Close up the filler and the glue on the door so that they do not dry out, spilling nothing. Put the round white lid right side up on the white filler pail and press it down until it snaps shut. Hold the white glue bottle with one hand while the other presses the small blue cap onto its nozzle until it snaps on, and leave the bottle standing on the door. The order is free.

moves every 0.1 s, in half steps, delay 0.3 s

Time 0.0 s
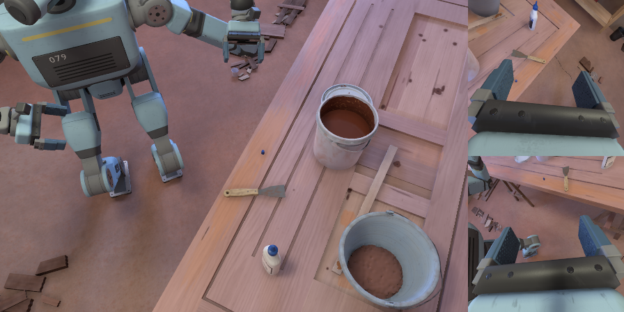C558 R384709405585549520516512402094e283765402 L503712467501545411401485492094e508778558

hold
L505504504502498501500
L516512509502496501460
L534524519504490501460
L552534528507484504460
L566546537511480505462
L577554544513476506500
L582556548511474505500
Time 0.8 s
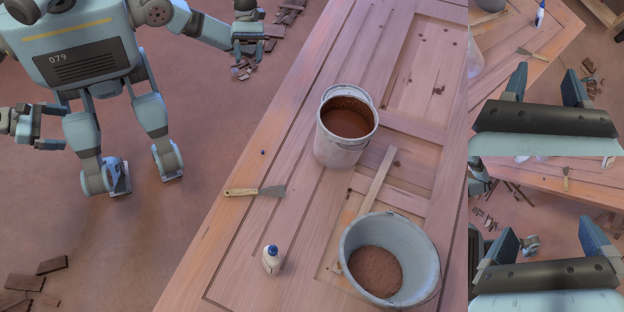C558 R384709405585549520516512402094e283765402 L510717471506548412403484484033e504782561

L584558548513474504500
L584558548513474504500
L584558548513474506500
L583556550513474506500
L583558550513474504500
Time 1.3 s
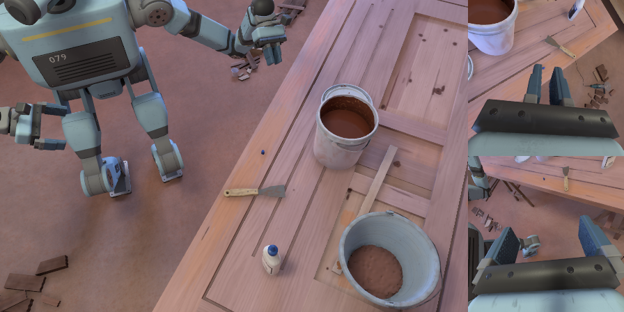C558 R384709405585549520516512402094e283765402 L533732484523558422410482460016e495788569

L584556548513474504500
L584556548513474504500
L583556550513474504500
L583556550513474504500e497498510
L583556550513474506500
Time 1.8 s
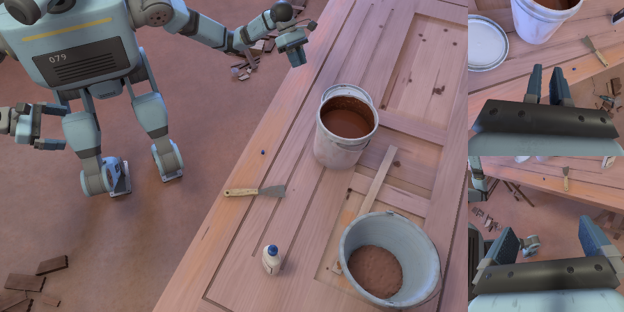C558 R384709405585549520516512402094e283765402 L556748498537569437424484438016e491789576

L581558550513472506500
L581556550513472504500
L583556550511474503500
L583556550511474503500
L581556550513474504500
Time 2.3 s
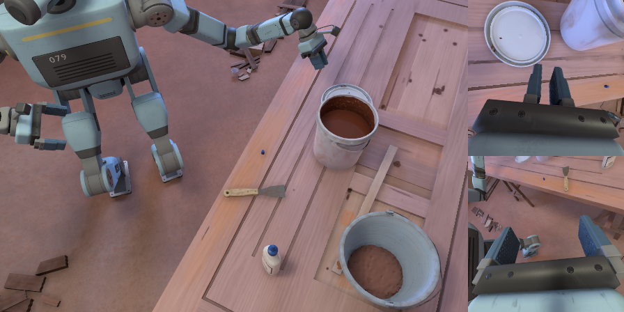C558 R384709405585549520516512402094e283765402 L579764512546578457442489419016e491787579

L578554546513476504500e524482490
L577554542511476503500
L568552531510480503500
L556548517508484502500
L540536506506490500500
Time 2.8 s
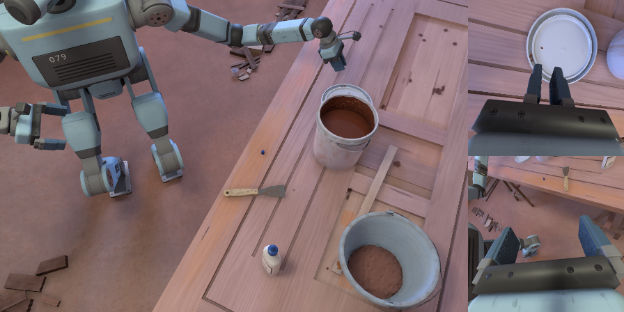C558 R384708405585549520516512402094e283765402 L601780525550584477463496407016e497782578

L523524499502494499500
L511512497
L504504499500500500500
hold
hold
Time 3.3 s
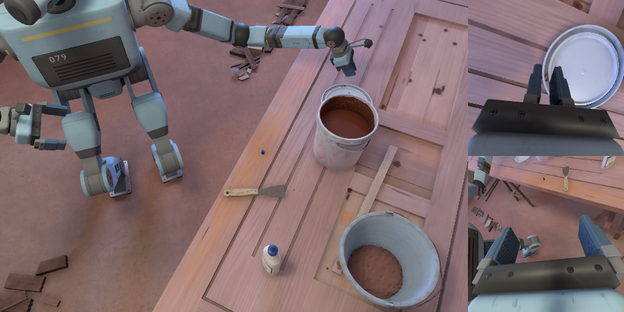C558 R384709405585549520516512402094e283765402 L610789527550585485471500404016e501779575

L501500498
L502506499
L507512498
L511522497
L515532498
L518538497e504496499
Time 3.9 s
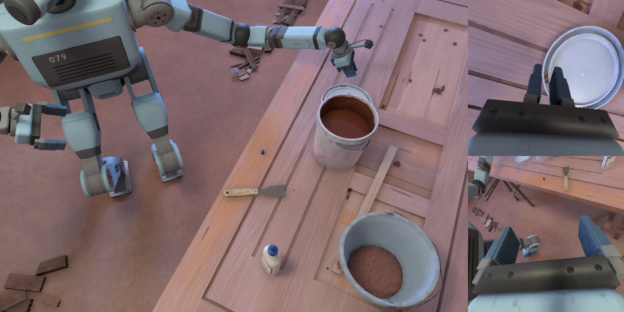C558 R384709405585549520516512402094e283765402 L611790527550585485471500404016e501779575

L516540496e508486509
L511536499e507490506
L506528500
L504520499
L502514501
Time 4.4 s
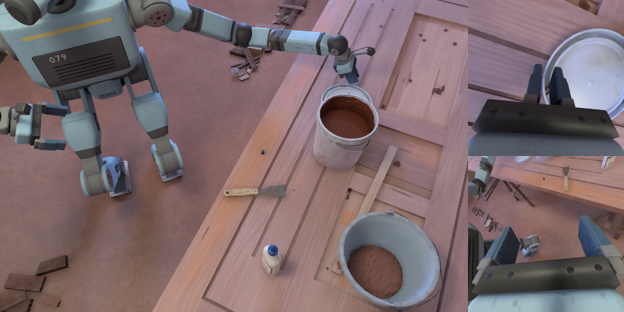C558 R384708405585549520516512402094e283765402 L615800526550585485471500404016e503777575

L500508500
L498504499
L500502500
L500502500
hold
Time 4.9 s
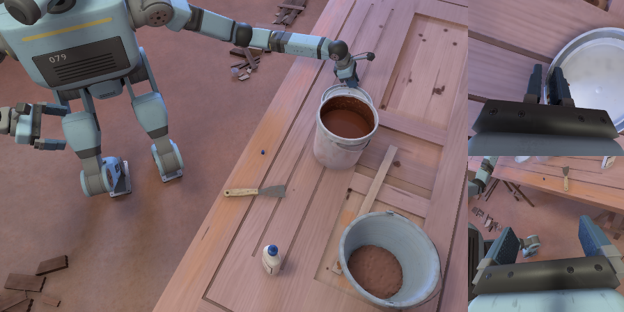C558 R384708405585549520516512402094e283765402 L616804526550585485471500404016e502778574

L500502500500500500484
hold
hold
hold
hold
hold
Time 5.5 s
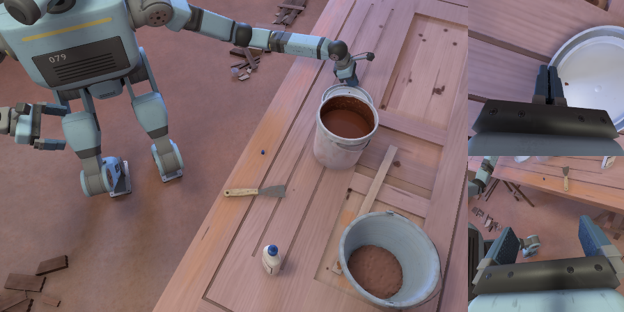C558 R383709405585549520516512402094e283765402 L616804526550585484471500404001e502778574

L500492500
L500476500
L502452499
L502430501500502500500
L502412501500506500500e519472506
L502402501500508500500e522468504
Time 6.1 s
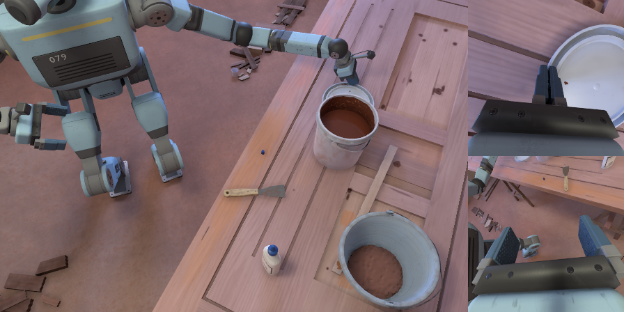C558 R384709405585549520516512402094e283765402 L616799526550585484471500404001e503776575

L504396501500508500500e526462504
L505396504500508500500e529458502
L505396504500510500500e529456500
L503396503500510500500
L504396501500510500500
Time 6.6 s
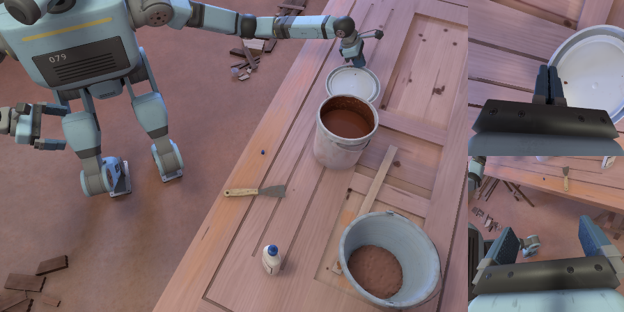C558 R384709405585549520516512402094e283765402 L617769526549585481463500407001e510767577

L504396501500510500500
L502400499500510500500
L502410492500510500500
L497432476500508500500
L489458459500508500500
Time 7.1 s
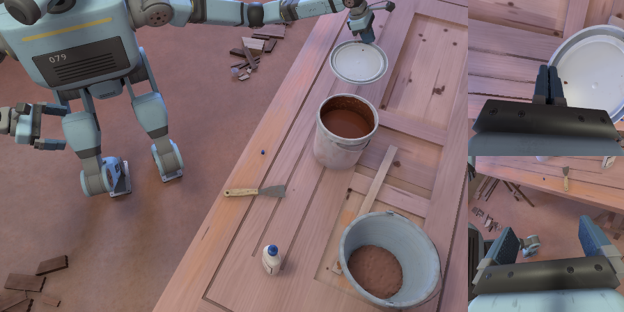C558 R384709405585549520516512402094e283765402 L618743527547585477455500411001e518753576

L482484440500508500500
L478502427499508502500
L476510422499508502500
L474512419498508499500
L475514417498508499500
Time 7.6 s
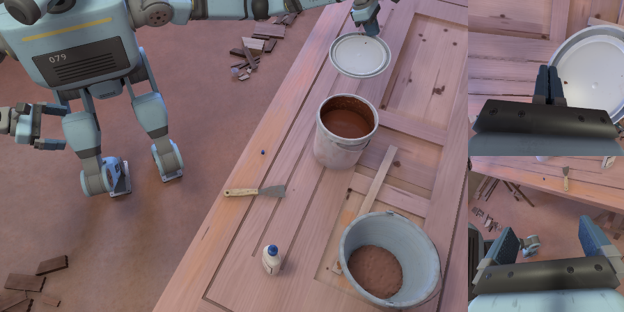C558 R384709405585549520516512402094e283765402 L614733514545585473448500415001e522745574

L477514418500510500500
L474514419500510500500
L474514419498508499500
L476514422498508499500
L478516427498508499500e513462485
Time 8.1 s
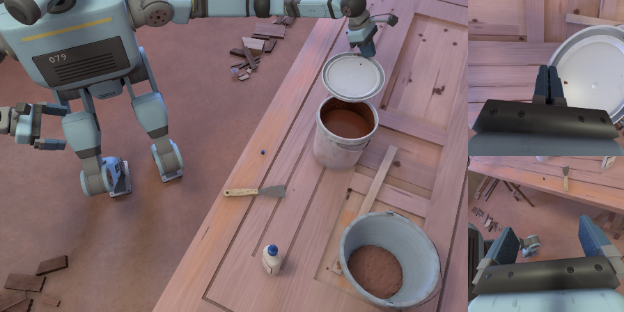C558 R384709405585549520516512402094e283765402 L606737489542585469441501420001e524738571

L482524442498506501500
L487532459499504502500
L492536477500504500500
L497536491498502499500
L499536498
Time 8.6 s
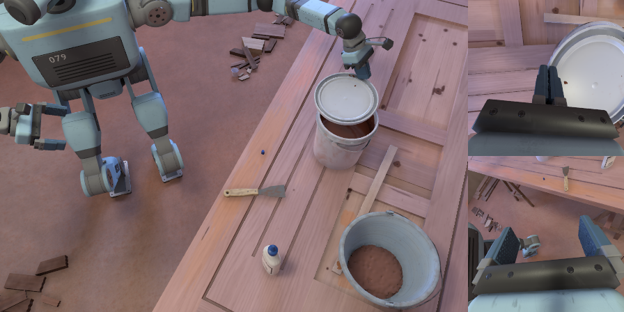C558 R384709405585549520516512402094e283765402 L602743474541585467437500422001e527728568

L500526500
L500516500
L500508500
hold
hold
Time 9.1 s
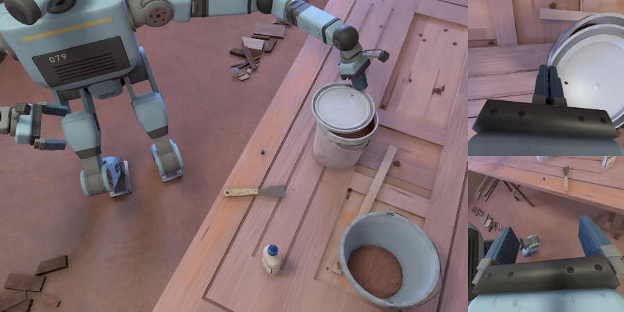C558 R384709405585549520516512402094e283765402 L601751472540585466436500423001e527732568

hold
L500500500500500500512
hold
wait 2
L500496500
L500488500498500501500
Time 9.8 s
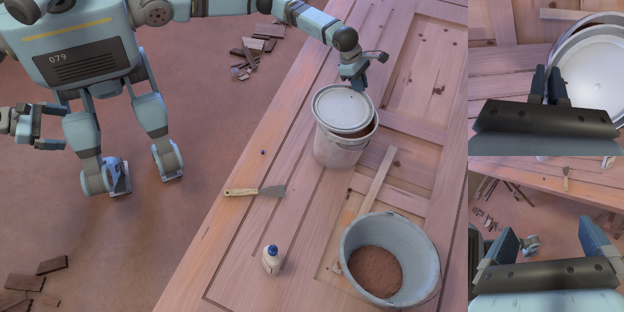C558 R384709405585549520516512402094e283765402 L601751472540585466436500423013e526733568

L493480502489496503532
L486478506479492506500
L478486512469488512500
L468496515458486515500
L463504520451482517500
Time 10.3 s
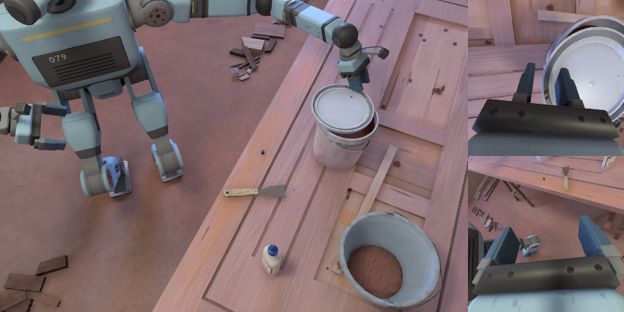C558 R383709405585549520516512402094e283765402 L599747473539583460439491421045e525738569

L461508524451480519500
L459510525451482519500
L459512525449482516500
L460512521449480518500
L459510517449480518500
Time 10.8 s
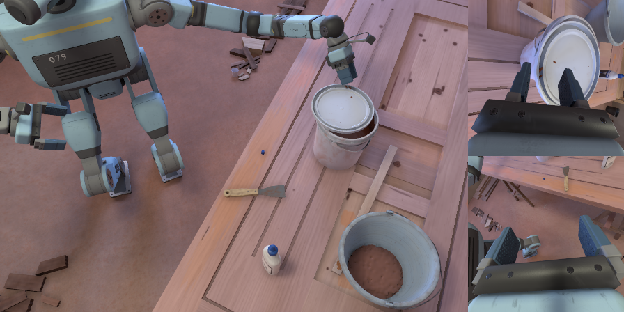C558 R384709405585549520516512402094e283765402 L589748479536565433457448426045e511768571

L457510512449482516500
L457512506449482516500
L457514497449482518500
L456514493449482518500
L456514493451482517500
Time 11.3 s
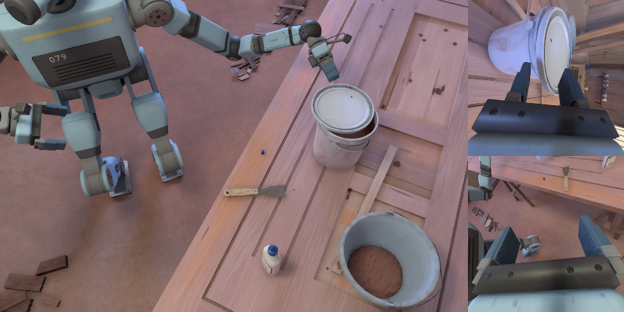C558 R384708405585549520516512402094e283765402 L578751484543533416480413456045e489794565

L460512494458484515500
L470510495467488511500
L482508497477492508500
L490504497486496504500
L496502499
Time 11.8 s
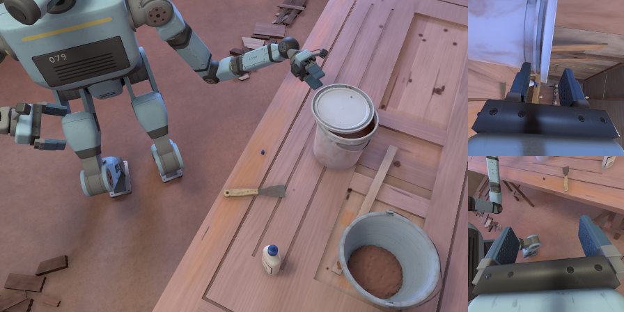C558 R384709405585549520516512402094e283765402 L566754482554503416499400496045e466810550

hold
hold
L503500497
L507500492
L511500484
L513502479
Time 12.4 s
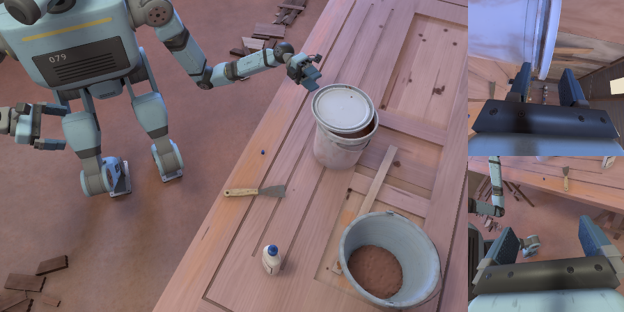C558 R383709405585549520516512402094e283765402 L566754482555500416500400500045e463812548

L515502477
L518500476
L515500477
L512500483
L508500488
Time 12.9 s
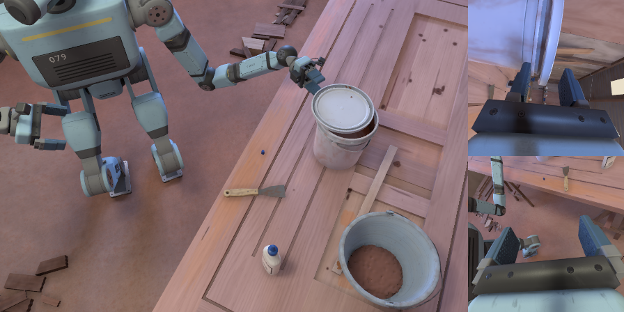C558 R384709405585549520516512402094e283765402 L569755477555500416500400500045e467811544

L504500493
L503500497
hold
hold
L500500500500500500460
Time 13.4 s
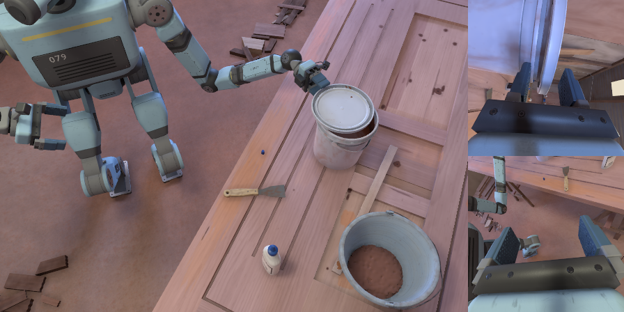C558 R384709405585549520516512402094e283765402 L571755473555500416500400500045e469810542

L500500500500500500460
L500500500500500500461
hold
hold
hold
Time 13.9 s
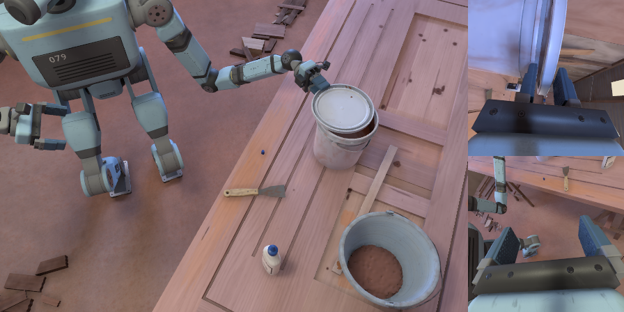C558 R384709405585549520516512402094e283765402 L572755473555500416500400500013e469810542

L500494500
L500484500501500498500
L500472500504500493500
L500462500508500488500
L501452498513500479500
L501450496520500468500
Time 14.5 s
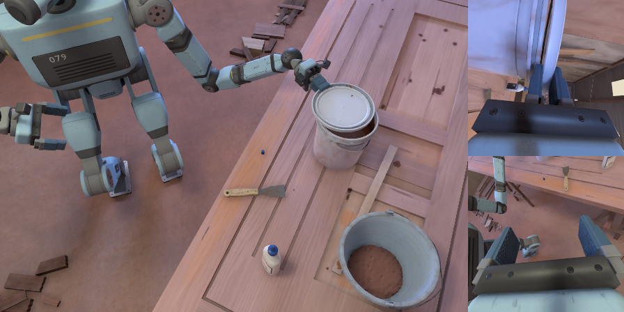C558 R384709405585549520516512402094e283765402 L572752473555500416498400498013e470809542

L501450496526500462500
L501452496528500456500
L503454497528500454500
L503456497528500454500
L501460496528500456500
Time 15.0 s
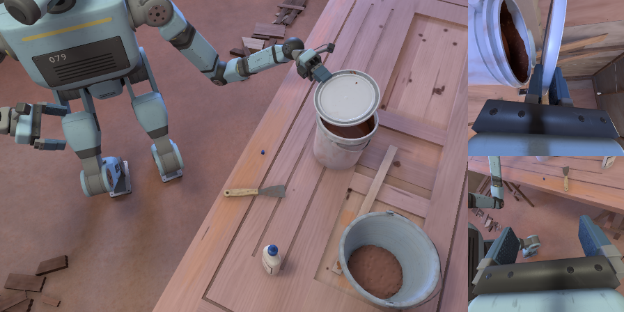C558 R384709405585549520516512402094e283765402 L572738472555500416468408478013e481803549

L501464496528500456500
L503468497530500455500
L503470497530500455500
L503474497528500456500
L501478496528500456500
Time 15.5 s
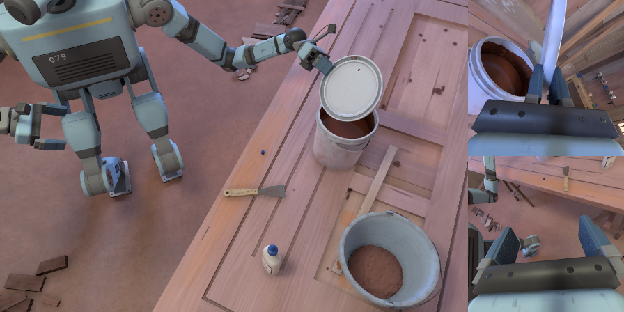C558 R384709405585549520516512402094e283765402 L573728471555500416433440456013e492794560

L501484496530500457500
L503488497530500455500
L503494497528500454500e520458546
L503500497528500456500
L503504497530500457500
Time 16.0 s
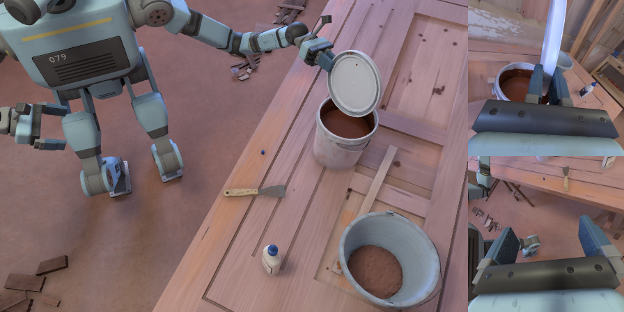C558 R384709405585549520516512402094e283765402 L574722470555500416417493445013e499783571

L501508496530500457500
L501514496528502456500
L503520497528502454500
L503524497530500455500e507464533
L501528496530498457500e505466531
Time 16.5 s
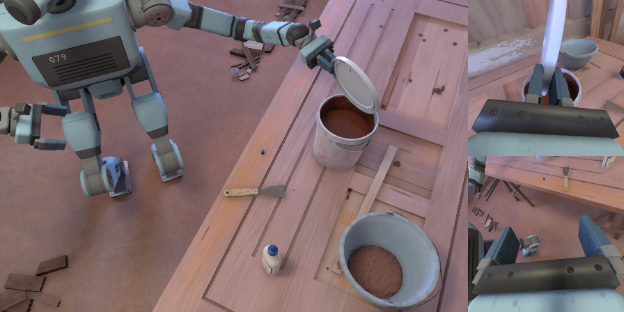C558 R384709405585549520516512402094e283765402 L574724469555500416423538449013e503773582

L501530496528500456500e505470526
L503536497528500456500e504476522
L504540495530500457500e503478518
L504542495530500457500e502482515
L501542496530500455500e497492510
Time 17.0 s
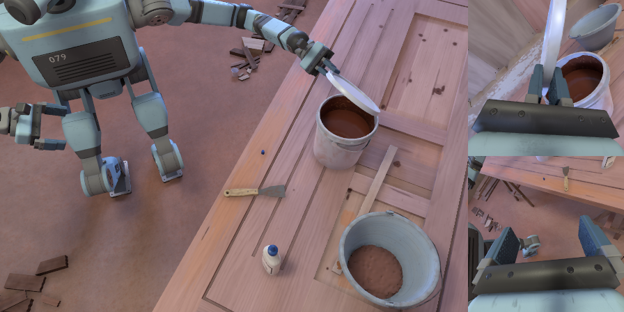C558 R383709405585549520516512402094e283765402 L575732468555500416449579466013e504765590

L501544496530500457500e493510502
L503540497524500461500e491520495
L502538499521500466500e489522495
L501526498516500475500e491516495
L501516498510500486500e495510496
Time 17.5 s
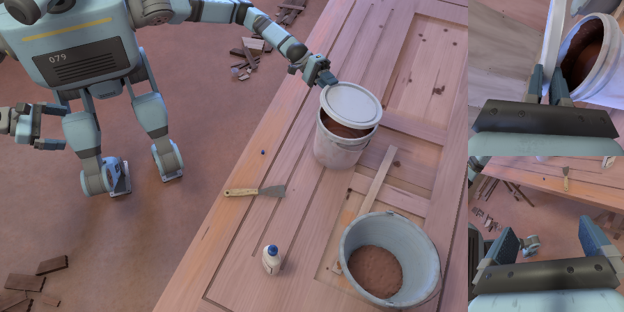C558 R384709405585549520516512402094e283765402 L576744467555500416487599491013e503765591

L500508500504500493500e496506501
Le498502499
hold
L500498500
hold
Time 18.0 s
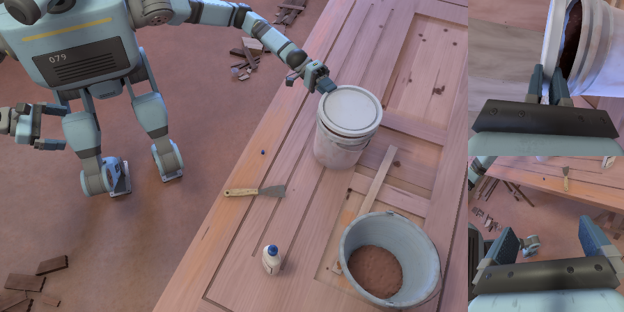C558 R384709405585549520516512402094e283765402 L576748466555500416500600500013e502767591

hold
L500502500502500501500e501504498
L501504498e499506498
L501506498503500503500e499504496
L501510498505500504500e501500498
L499512498507500504500e504496499
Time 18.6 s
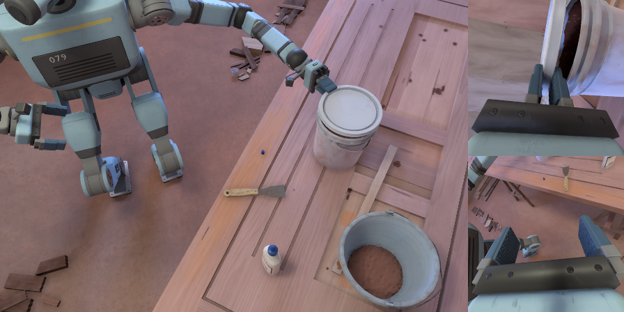C558 R384709405585549520516512402094e283765402 L576749466555501416500600501013e502767590

L501512498507500504500
L501508498
L501504498501500502510
L500502500502500501505
L500504500502500501500
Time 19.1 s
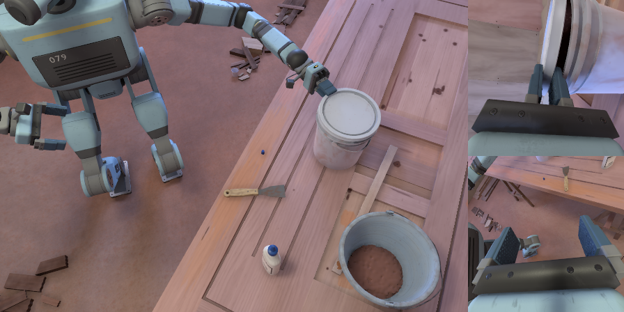C558 R384709405585549520516512402094e283765402 L576752466555507417496600506013e502766590

L500506500
hold
L499502502
L497502503
L495502509
L492502514
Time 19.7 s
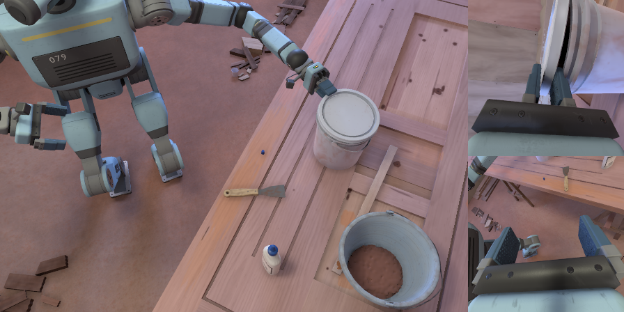C558 R383709405585549520516512402094e283765402 L576752466555508417496600507018e503766590

L488502517
L488502519
L488502517
L490500512
L495500509
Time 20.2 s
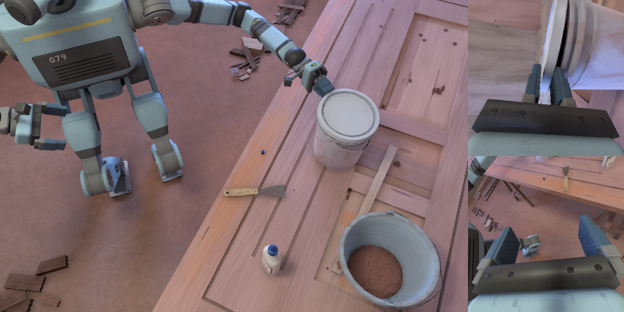C558 R384709405585549520516512402094e283765402 L573752470555508417496600507018e500766593

L496500505
hold
L500500500
hold
hold
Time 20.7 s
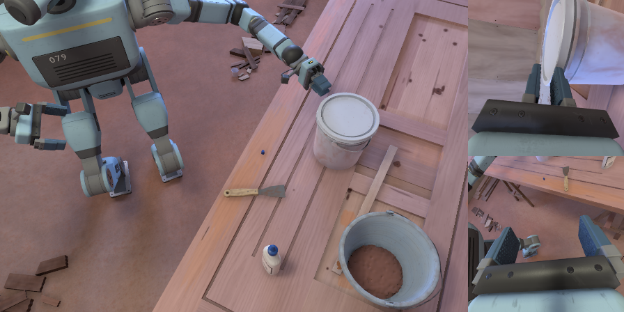C558 R384709405585549520516512402094e283765402 L572752471555508417496600507018e498766596

L500490500499498504500
L502480501498496508481
L506472495497490516500
L510470488496484526500
L516478480493480536500
L522488475493476544500e524524434
L523496471492472548500e529512431
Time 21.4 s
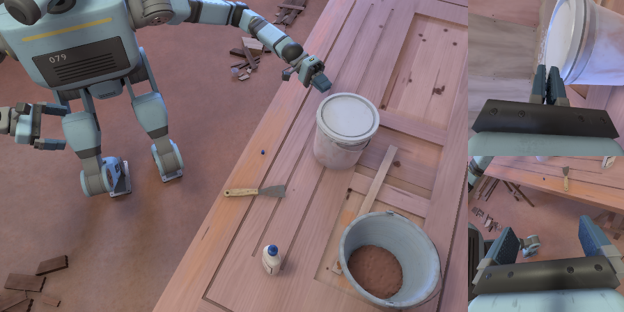C558 R383708405585549520516512402094e283765402 L573746470559514421482598504000e499771590

L523500471491472550500
L521502471491472550500
L521502471491472550500
L521502471491472550500
L521504471491472550500
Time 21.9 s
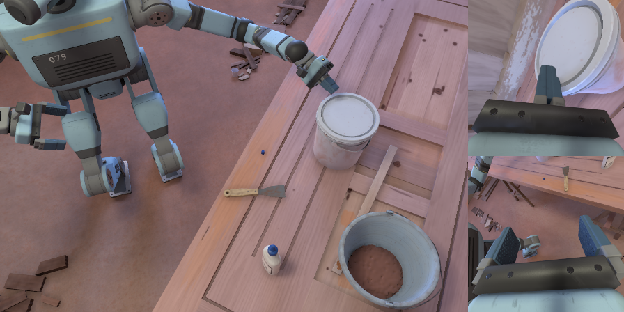C558 R384709405585549520516512402094e283765402 L579745463566535433445583489000e507774571

L520504468491472550500
L520502468491472550500
L517502470491472552500e524480426
L517504470491472550500e519484422
L516506469492474548500e514484425
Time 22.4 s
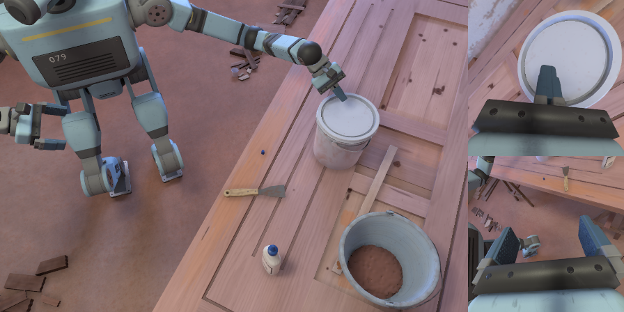C558 R384709405585549520516512402094e283765402 L585746455559561447419547464000e516768553

L514510473493476544500e509486434
L510516480495482532500e502494451
L507524485496488520500
L504528493499494510500
L502530499499498504500
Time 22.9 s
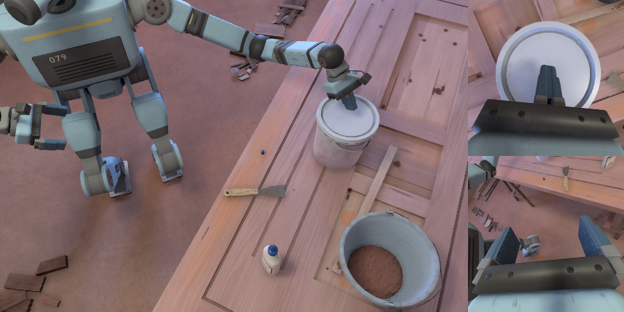C558 R384709405585549520516512402094e283765402 L589748447539580455419506442000e519764534

L500526500
L500520500
L501524498
L501528498
L501532498
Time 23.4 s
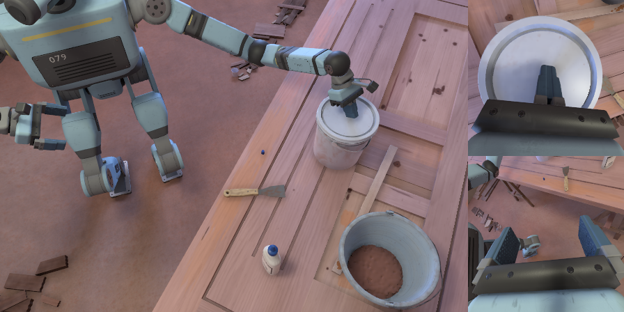C558 R383708406585549520516512402094e283765402 L590754445536581454421500438000e518766534

L501532498503500503500
hold
hold
hold
L501520498
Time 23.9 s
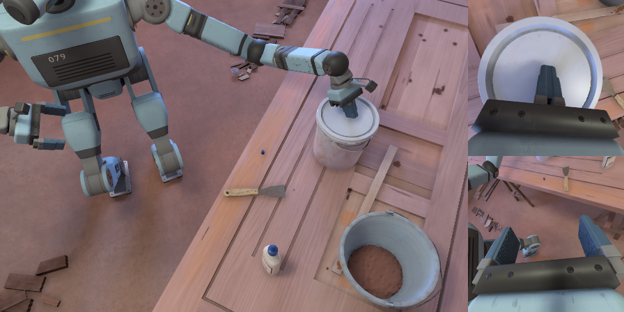C558 R383708406585549520516512402094e283765402 L590754445537581454422500438000e518766534

L501504498
L494478498e505490491
L483450501502502501532e507484490
L461438505500504500500
L438448506498506499500
L416470508500506500500
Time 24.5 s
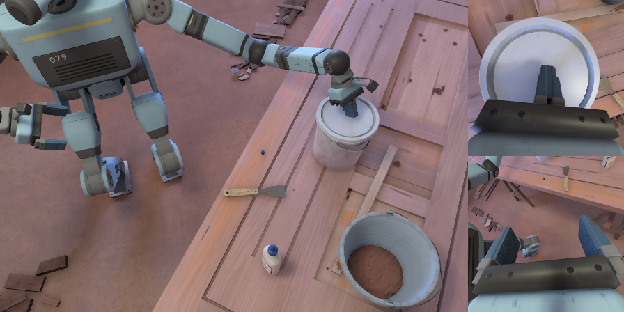C558 R384709405585549520516512402094e283765402 L588749445535582455421500438004e519764533

L401486510500506500500
L397496511500506500500e491516543
L399506509500508500500e491516543
L405526509499508502500e479530534
L414548508499508502500e469546528
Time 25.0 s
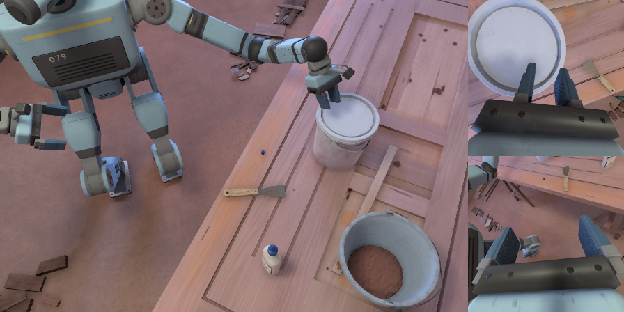C558 R384709405585549520516512402094e283765402 L565741448534581453418501443032e518767540

L425570507502508501500e460554530
L434584505502508501500
L438590506499508502500
L438590506499508502500
L438590506500506500500e445550538
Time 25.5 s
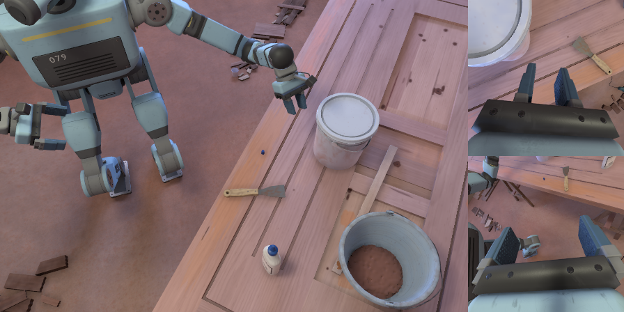C558 R384708405585549520516512402094e283765402 L541758450530582450414500449032e509779550

L436590506500506500500e441548537
L438588506500508500500e442540539
L444586506500508500500
L455578505
L466566502500504500500
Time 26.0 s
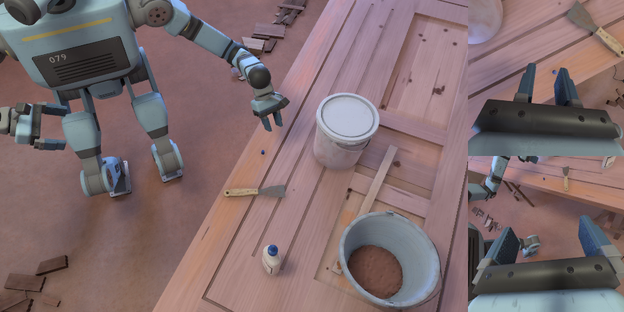C558 R384708405585549520516512402094e283765402 L523783452526581448411500455032e493792561

L481546501
L493528502
L498514501
hold
hold
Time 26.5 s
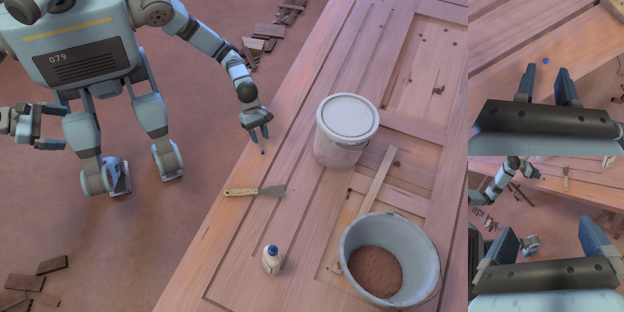C558 R384709405585549520516512402094e283765402 L517796453525581447410500457032e485797567

hold
L504502495
L505506489
L510514480
L513520471
L514524469
